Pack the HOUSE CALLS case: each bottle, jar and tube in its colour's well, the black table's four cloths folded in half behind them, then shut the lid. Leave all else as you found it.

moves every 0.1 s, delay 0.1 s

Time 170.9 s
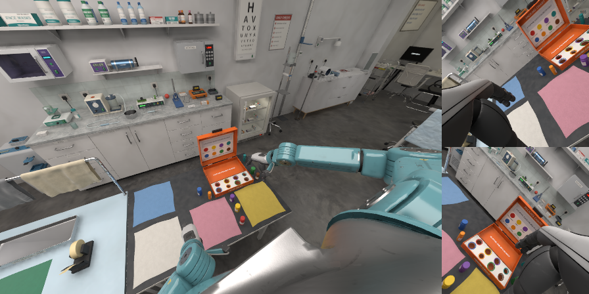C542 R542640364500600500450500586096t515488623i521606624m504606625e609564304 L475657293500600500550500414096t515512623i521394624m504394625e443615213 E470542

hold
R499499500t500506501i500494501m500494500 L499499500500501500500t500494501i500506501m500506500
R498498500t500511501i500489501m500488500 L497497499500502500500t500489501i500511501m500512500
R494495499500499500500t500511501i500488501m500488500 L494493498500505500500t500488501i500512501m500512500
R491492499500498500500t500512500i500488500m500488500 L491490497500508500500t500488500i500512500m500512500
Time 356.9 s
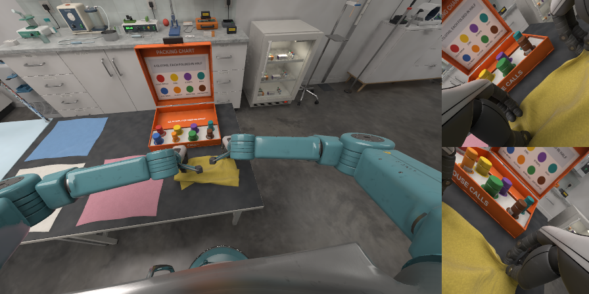C552 R507627338500600501486499599000t517547621i529552624m504552623e583572301 L463627326500600502514502401026t515475624i521435625m504433625e398574273 E492552

Lm499500501
Lt500499500
Ri495483492 Lt500499500
Rt504520490 L499505499t500498500
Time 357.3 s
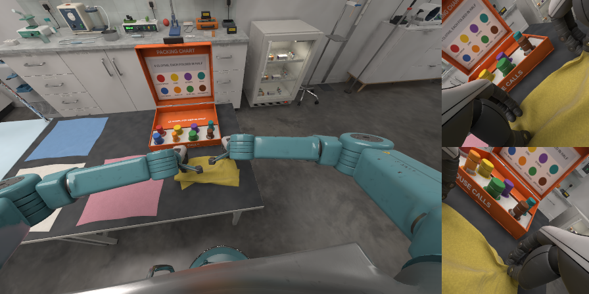C552 R506627338499600501485499599000t515547621i524554625m503553623e583572301 L464627326500600503514503401026t515474624i521434625m504433625e399574273 E492552

R502505500
R503505500i501481491
R503504500 Lm500501500
Ri500480491
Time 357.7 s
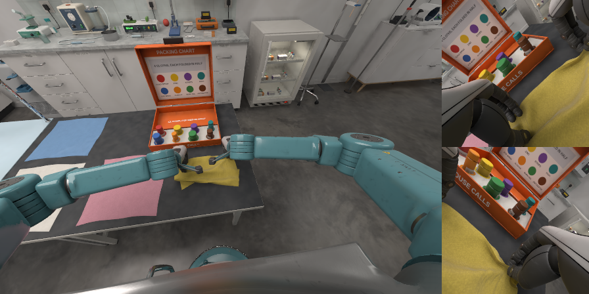C552 R507627338500600501486499599000t515547621i522555625m503553624e583572301 L463627326500600503514503401025t515473625i521434625m504433625e398574273 E492552

Rt503521489i496482491m501492496
hold
R502503500i500481491 L499504499t500498500m501501501
R502504500
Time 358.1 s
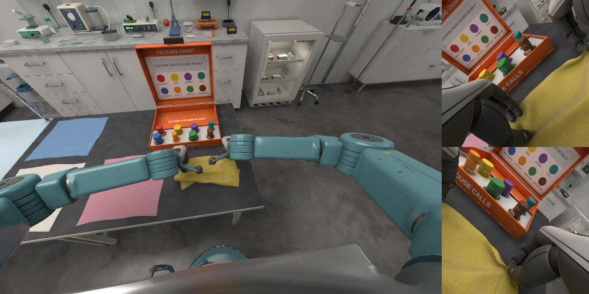C552 R506627338499600501486499599000t514547621i519555625m503553624e583572301 L463627326500600503514503401025t515473625i521434625m504433625e398574273 E492552

hold
L500505499
hold
Lt500501500
hold
Lm499500500
hold
L500504498
hold
L500504499
L500505499
Lt500501500
R501503500
hold
R501504500 L500504499i501500501
Lt500501500
hold
Li500499500
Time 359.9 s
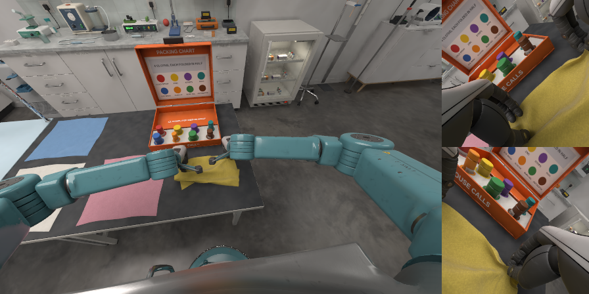C552 R506627338499600501486499599000t514547621i520555625m503553624e583572301 L463627326500600503514503401024t515473624i521434626m504434625e398574273 E492552

Lm501499501
hold
hold
R501503500
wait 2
R501502500
R501501500 L500502499
R501498500499500499500 L500499499498500500500m500498500
R501494500 L501495500
R500489500 L501490501498500500500m499499500
R500486501 L500487502497500500500m499501500
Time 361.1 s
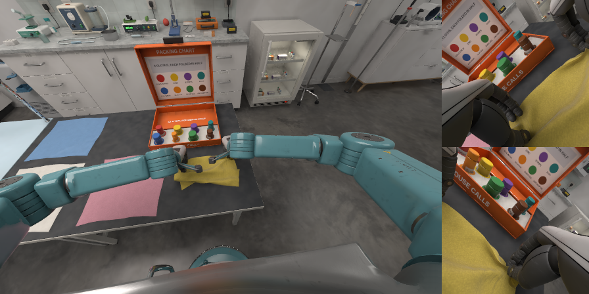C552 R507626337500600500486500599000t514547621i520555625m503553624e583572301 L463626326500600501514501401025t515473624i521433626m505433625e398573273 E492552

R500486501 L499486503m500501500
R500487502 L499486504
R500491502 L499492503
hold
